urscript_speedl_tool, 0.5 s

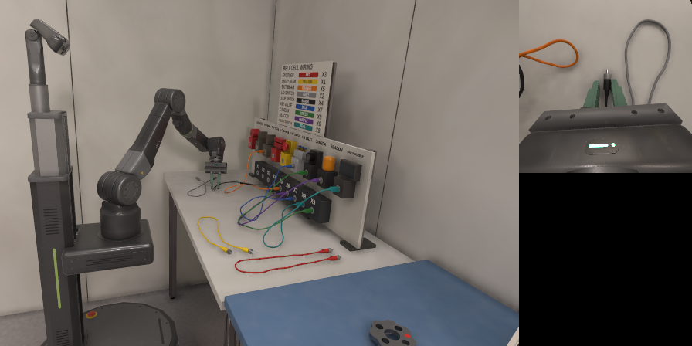R -189 491 1571, 5 87 -49, -100 1 -9, 21. Base. Camera 1328, 2 25 97, 100 -7 0

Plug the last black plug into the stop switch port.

speedl(in_tool([0.004, 0.001, 0.001, -0.03, 0.00, 0.05]), a=5)
rq_move(255)
set_base([0.000, 0.000, 0.000])
